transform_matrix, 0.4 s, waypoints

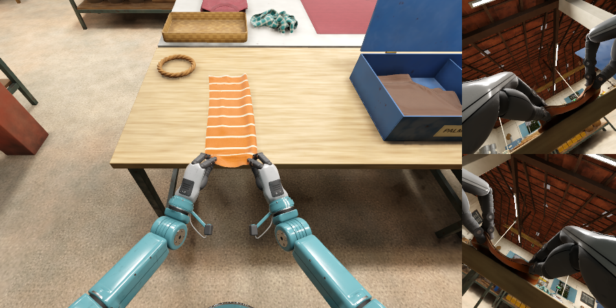R 528 -62 27, 85 36 -37, 38 6 92, 0, tips 15 42 125, 22 50 126, 5 51 125. L 529 58 28, 85 -38 -37, -38 7 -92, 0, tips 17 -40 126, 22 -53 127, 4 -48 126. Base. Head 0 52. Camera 141 0 563, 61 0 -79, 0 -100 0
right matrix: -0.355 0.379 0.855 0.528 0.931 0.056 0.362 -0.062 0.089 0.924 -0.372 0.027; gripper: 0.000; thumb: 0.015 0.042 0.125; index: 0.022 0.050 0.126; middle: 0.005 0.051 0.125
left matrix: -0.378 -0.377 0.845 0.529 -0.921 0.065 -0.383 0.058 0.090 -0.924 -0.372 0.028; gripper: 0.000; thumb: 0.017 -0.040 0.126; index: 0.022 -0.053 0.127; middle: 0.004 -0.048 0.126
base: 0.000 0.000 0.000
head: 0.000 0.909

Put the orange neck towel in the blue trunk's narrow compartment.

right matrix: -0.393 0.514 0.762 0.533 0.910 0.100 0.402 -0.062 0.130 0.852 -0.508 0.050; thumb: 0.021 0.085 0.099; index: 0.018 0.021 0.108; middle: 0.005 0.037 0.117
left matrix: -0.413 -0.509 0.755 0.535 -0.902 0.117 -0.415 0.057 0.123 -0.852 -0.508 0.050; thumb: 0.021 -0.089 0.099; index: 0.017 -0.021 0.109; middle: 0.005 -0.032 0.116
